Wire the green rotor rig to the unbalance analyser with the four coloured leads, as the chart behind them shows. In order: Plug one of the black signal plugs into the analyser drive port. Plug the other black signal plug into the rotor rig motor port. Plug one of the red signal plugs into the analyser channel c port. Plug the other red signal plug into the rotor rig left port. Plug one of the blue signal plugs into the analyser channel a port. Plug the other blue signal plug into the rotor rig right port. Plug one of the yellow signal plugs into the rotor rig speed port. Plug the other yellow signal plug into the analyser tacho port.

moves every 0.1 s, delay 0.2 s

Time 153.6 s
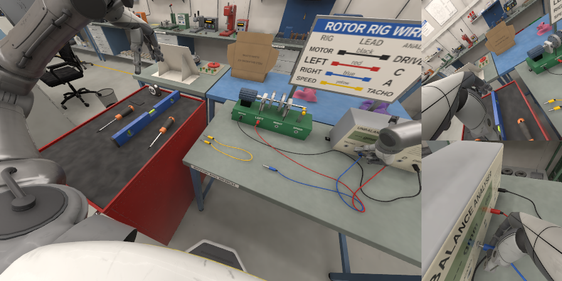C547 R673632349492582556582538457000t518539622i519561623m507548568r489546560e652552250 L450545379500600500473500404104t509510633i525388635m506387635r489387631e377544320

R504498509t503528487
R505498510t503528487
R504499509t503528487
R503499507t502528487
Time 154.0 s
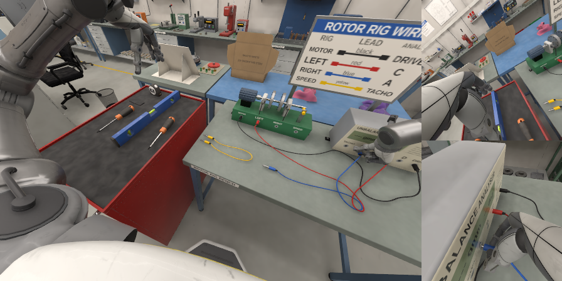C547 R674632351492582556582538457000t518539622i519561622m507548568r489546560e652553252 L450545379500600500473500404104t509510633i525388635m506387635r489387631e377544321

R502498505t503529486
Rt503529486
Rt503529486
Rt503529486
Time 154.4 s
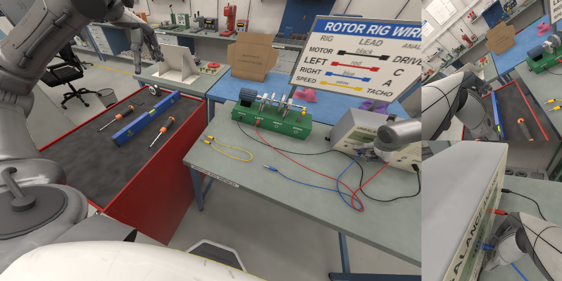C547 R674632352492582556582538457000t518539622i519561622m507548568r489546560e652554253 L450545379500600500473500404104t509510633i525388635m506387635r489387631e377544321

Rt503528486
R501498502t503528486
R500498500t503528486
R499498498t503528486
R498498497t503528486
Rt503528486
